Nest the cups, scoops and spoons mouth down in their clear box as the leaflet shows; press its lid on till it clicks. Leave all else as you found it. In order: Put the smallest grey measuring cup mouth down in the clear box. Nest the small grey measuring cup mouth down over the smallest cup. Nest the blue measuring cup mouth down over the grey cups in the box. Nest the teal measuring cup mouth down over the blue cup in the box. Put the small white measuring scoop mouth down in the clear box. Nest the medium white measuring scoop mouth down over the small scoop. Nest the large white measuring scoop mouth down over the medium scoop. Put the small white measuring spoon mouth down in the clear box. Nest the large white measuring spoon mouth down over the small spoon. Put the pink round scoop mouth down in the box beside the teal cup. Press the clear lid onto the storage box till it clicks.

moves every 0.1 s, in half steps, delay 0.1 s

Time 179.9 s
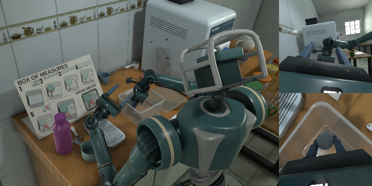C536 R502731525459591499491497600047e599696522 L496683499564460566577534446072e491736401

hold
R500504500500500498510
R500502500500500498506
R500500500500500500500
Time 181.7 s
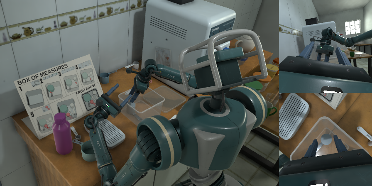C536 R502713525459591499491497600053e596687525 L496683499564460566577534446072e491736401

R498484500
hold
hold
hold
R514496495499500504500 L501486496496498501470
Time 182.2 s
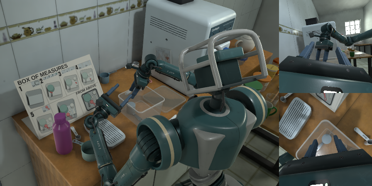C536 R502708525459591499491497600053e595685524 L496683499564460566577534446072e491736401

R528490486498498508500 L500468492491496504500
R549484477497498512500 L500442484484492508500
R565478469496496516500 L497422479479486509500
R579474464495496519500 L492414473475484510500e412442466
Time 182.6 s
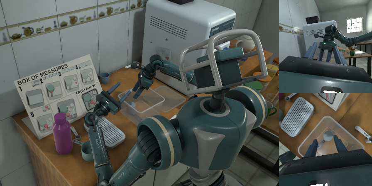C536 R510706521453588497490498599053e607689527 L496674496562469572578532447046e480730396

R586472462495496521500 L483414469473484510500
R586470462495496521500 L459426465471482509500
R586470460495494519500 L437442464471482509500
R586470460495494519500 L419456461471482509500
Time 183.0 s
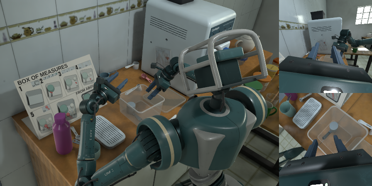C536 R529699513439579493487499599053e629694526 L489657489553491584583528451042e461711387

R586470462495496521500 L407466460468482511500
R583470463495496521500 L401470459468482511500
R574474467496496517500 L399470458470482511500
R555480477497496514500 L399472458470482511500
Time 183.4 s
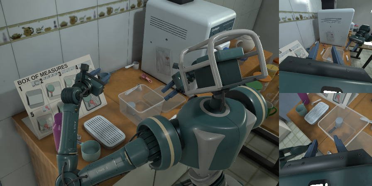C536 R545694505429570489485500599053e647695521 L471651482542513590587524456042e454696379

R535486484498496510500 L401472459468482511500
R516494492 L407474460470482511500e488414474
L415476462475484510500e493432486
Re496506499 L435484472480488505500e492456500
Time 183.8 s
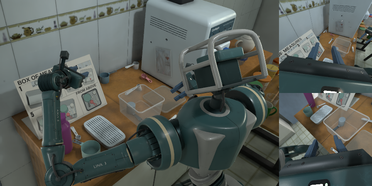C536 R554691501425564486482500598053e660692516 L447644472526539588590522463042e449674372

R500500502 L455488481486490505500e493476513
L476494490
L493498496498498501500
L498502500
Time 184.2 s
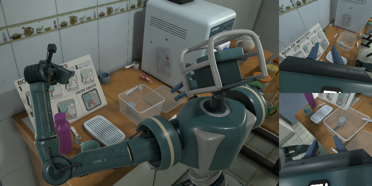C536 R554691502425565486482500598053e660693516 L439642468520547586592522466042e448671374

hold
hold
hold
B501499497
B503494487
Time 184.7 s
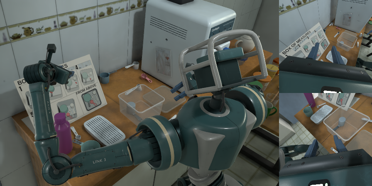C536 R554690502425565486482500598053e660693516 L439642468520547586592522467042e448671374

B505487471
B508480455
B510475443
B512472436
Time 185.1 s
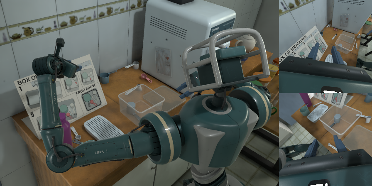C536 R564690507424565493490500600053e671693513 L447642483527547584589522459042e449671389

B512471434
B511472437
B509475444
B507481457
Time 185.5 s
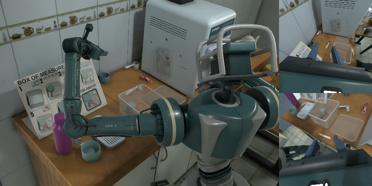C536 R592691519424565508510500599053e697693504 L472642519543547577579522442042e455671425

B505488472
B503495488
B503497490
B508493477
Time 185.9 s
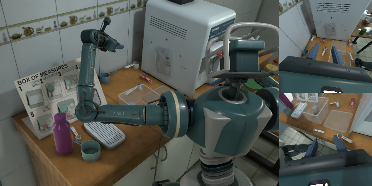C536 R605691522425564515519500598053e710693497 L486642533550547573573522435042e461671443

B514486460
B518481446
B521478437
B522476434
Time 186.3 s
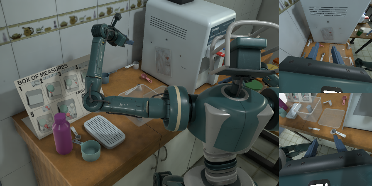C536 R619691527427565523530500595053e720693490 L502642550558547567566522428042e467671462

B521477437
B518479443
B515484453
B511489468
